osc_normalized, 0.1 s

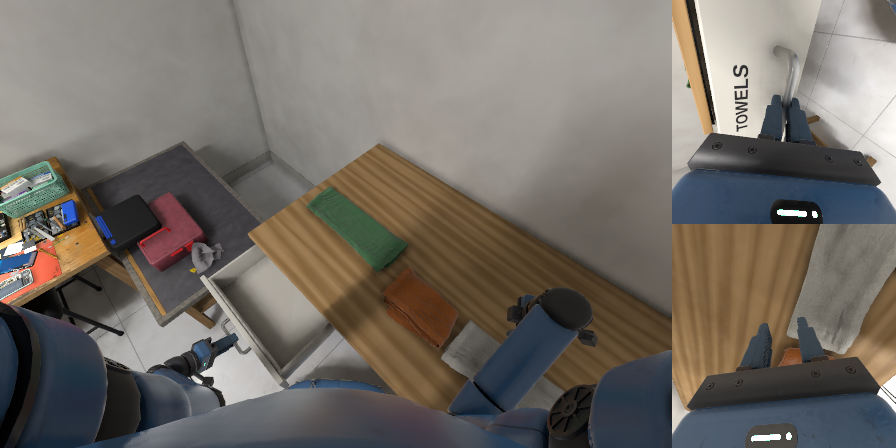R 321 -446 932, 13 -15 -98, -94 28 -17, 38. L 295 356 695, 61 -57 -56, -41 38 -83, 12. Base. Head 3 54. Camera 105 3 1652, 58 3 -81, 5 -100 0

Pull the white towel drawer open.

[0.000, 0.000, 0.000, 0.000, 0.000, 0.000, 0.20, -0.027, 0.025, 0.000, 0.000, 0.000, 0.000, 0.99, 0.000, 0.000, 0.000, 0.000, 0.000]
